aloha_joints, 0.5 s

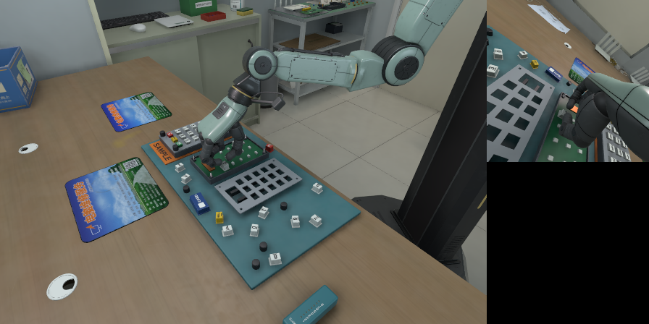R joints -3 15 85 13 -66 -24, 665 94 40, -1 -2 -100, 90 43 -2, 4, tips 22 39 128, 24 71 130, 8 54 77, -14 51 68. Torso joints 668. Base. Camera 656 705 522, -6 -78 -62, -100 9 -2
[-0.061, 0.263, 1.483, 0.225, -1.155, -0.417, 0.04, 0.022, 0.039, 0.128, 0.024, 0.071, 0.130, 0.008, 0.054, 0.077, -0.014, 0.051, 0.068, 0.668, 0.000, 0.000, 0.000]

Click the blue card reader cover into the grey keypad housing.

[-0.204, 0.381, 1.340, 0.105, -1.088, -0.186, 0.15, 0.022, 0.031, 0.128, 0.023, 0.080, 0.131, 0.008, 0.053, 0.089, -0.013, 0.048, 0.079, 0.668, 0.000, 0.000, 0.000]
